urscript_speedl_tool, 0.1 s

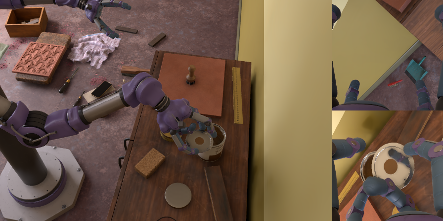R 123 989 649, 67 72 -21, -69 70 20, 19, tips 0 -64 179, 52 0 181, 0 -25 114, -51 0 181. L -216 1058 1382, 91 32 -26, -29 6 -95, 195, tips 0 110 179, 110 0 179, 0 -110 179, -110 0 179. Camera 1960, 1 79 61, 100 -1 0

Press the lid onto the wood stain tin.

speedl(in_tool([-0.158, -0.055, 0.082, 0.00, -0.17, -0.18]), a=5) # right
rq_move(230) # right
set_thumb([0.000, 0.000, 0.000]) # right
set_index([0.000, 0.000, 0.000]) # right
set_middle([0.000, 0.000, 0.000]) # right
set_ring([0.000, 0.000, 0.000]) # right
speedl(in_tool([0.000, 0.000, 0.000, 0.00, 0.00, 0.00]), a=5) # left
rq_move(0) # left
set_thumb([0.000, 0.000, 0.000]) # left
set_index([0.000, 0.000, 0.000]) # left
set_middle([0.000, 0.000, 0.000]) # left
set_ring([0.000, 0.000, 0.000]) # left
